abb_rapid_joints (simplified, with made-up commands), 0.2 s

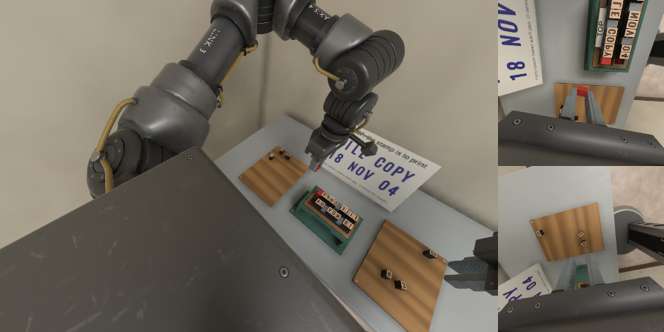R joints 125 27 -110 131 -66 21 99, 403 -175 188, 0 0 -100, -100 -7 0, 21. L joints 116 23 -111 120 -69 15 -89, 451 157 142, 1 0 -100, -100 9 -1, 17. Torso joints 663. Base. Camera 97 56 550, 38 45 -81, 77 -64 0
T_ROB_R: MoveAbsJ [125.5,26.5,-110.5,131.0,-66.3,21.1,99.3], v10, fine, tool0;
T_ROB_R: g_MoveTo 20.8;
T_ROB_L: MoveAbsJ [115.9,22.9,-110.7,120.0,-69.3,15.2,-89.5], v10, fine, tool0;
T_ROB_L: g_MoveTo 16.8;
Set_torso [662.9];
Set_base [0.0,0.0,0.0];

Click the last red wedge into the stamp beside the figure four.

T_ROB_R: MoveAbsJ [125.5,26.5,-110.4,131.0,-66.4,21.1,99.3], v10, fine, tool0;
T_ROB_L: MoveAbsJ [115.6,18.4,-106.5,126.5,-68.8,15.0,-72.2], v300, fine, tool0;
T_ROB_L: g_MoveTo 0.4;
